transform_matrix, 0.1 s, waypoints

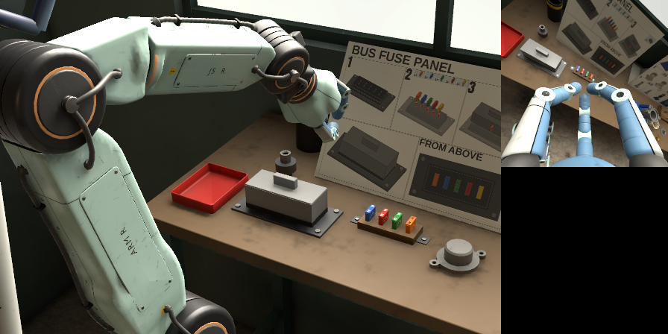R 359 -161 315, 67 -24 -70, -34 -94 -1, 10, tips 0 -14 147, 11 6 146, -11 6 146. Base. Camera -704 -264 866, 84 19 -51, 18 -98 -6
matrix: 0.657 -0.340 0.673 0.359 -0.245 -0.941 -0.235 -0.161 0.713 -0.011 -0.701 0.315; gripper: 0.010; thumb: 0.000 -0.014 0.147; index: 0.011 0.006 0.146; middle: -0.011 0.006 0.146
base: 0.000 0.000 0.000

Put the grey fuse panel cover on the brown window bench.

matrix: 0.704 -0.319 0.635 0.368 -0.329 -0.938 -0.107 -0.112 0.630 -0.134 -0.765 0.306; gripper: 0.039; thumb: 0.000 -0.027 0.146; index: 0.024 0.014 0.147; middle: -0.024 0.014 0.147
